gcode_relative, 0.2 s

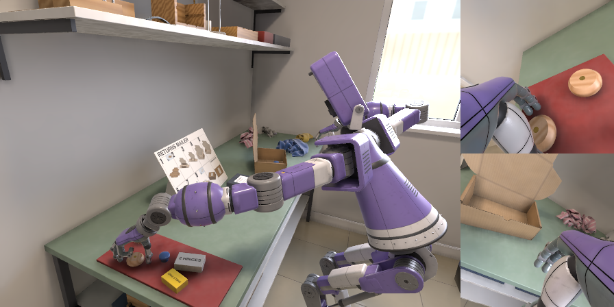R 351 -390 950, 0 1 -100, 100 8 0, 59, tips 15 10 124, 21 84 125, 4 84 125, -12 84 122. L 460 745 824, 0 0 -100, -84 -54 -1, 72, tips 15 -3 124, 24 -90 125, 6 -91 125, -10 -40 66. Base. Camera -183 1052 1410, 61 -71 -34, -75 -66 2

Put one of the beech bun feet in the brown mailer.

T1 G91 G1 X0.0 Y0.0 Z0.0 A0.0 B0.0 C0.0 S59.6
T2 G91 G1 X0.0 Y0.0 Z0.0 A0.0 B0.0 C0.0 S71.7
T2 M100 (thumb) 0.0 -1.5 0.0
T2 M100 (index) -0.2 1.0 0.0
T2 M100 (middle) 0.0 1.6 0.0
